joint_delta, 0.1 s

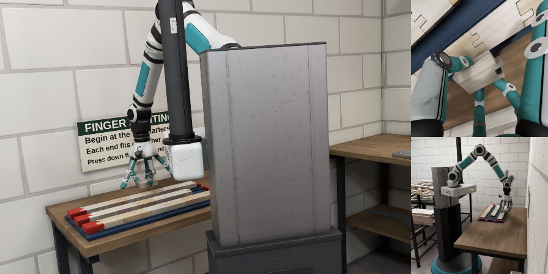R joints -32 42 104 0 33 6, 510 277 70, 1 0 -100, 90 43 1, 48, tips 0 -31 147, 105 -34 136, 18 26 146, -19 26 147, -100 -33 139. Torso joints 785. Base. Camera -933 277 439, 97 -16 -15, -17 -98 -7

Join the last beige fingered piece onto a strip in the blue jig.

R555461579495463453485t500506498i500500500m500496499r499497499l500500500
